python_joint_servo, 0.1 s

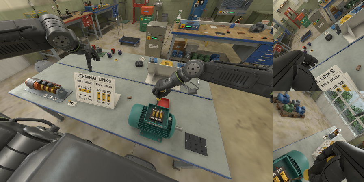R joints 100 32 -104 103 120 -50 -48, 449 2 414, 7 1 -100, -28 96 -1, 22, tips 13 21 104, 17 53 105, 4 59 104, -11 52 102, -23 53 92. L joints 8 109 3 125 84 -64 53, 444 368 528, 0 0 -100, -98 -21 0, 81, tips 13 10 103, 18 -89 104, 3 -90 105, -11 -90 102, -24 -88 86. Torso joints 936. Base. Camera 128 25 802, 61 21 -77, 33 -94 0
right.servo_j([1.754, 0.556, -1.810, 1.797, 2.100, -0.871, -0.844])
right.gripper.move(0.022)
right.move_thumb(0.013, 0.021, 0.104)
right.move_index(0.017, 0.053, 0.105)
right.move_middle(0.004, 0.059, 0.104)
right.move_ring(-0.011, 0.052, 0.102)
right.move_little(-0.023, 0.053, 0.092)
left.servo_j([0.135, 1.907, 0.061, 2.174, 1.457, -1.111, 0.922])
left.gripper.move(0.081)
left.move_thumb(0.013, 0.010, 0.103)
left.move_index(0.018, -0.089, 0.104)
left.move_middle(0.003, -0.090, 0.105)
left.move_ring(-0.011, -0.090, 0.102)
left.move_little(-0.024, -0.088, 0.086)
torso.move(0.936)
base.move(0.000, 0.000, 0.000)

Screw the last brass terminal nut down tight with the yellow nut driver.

right.servo_j([1.662, 0.469, -1.712, 1.604, 2.259, -1.173, -1.316])
right.gripper.move(0.007)
right.move_thumb(0.015, 0.045, 0.095)
right.move_index(0.017, 0.037, 0.099)
right.move_middle(0.004, 0.050, 0.101)
left.servo_j([0.142, 1.902, 0.051, 2.178, 1.450, -1.111, 0.924])
torso.move(0.939)
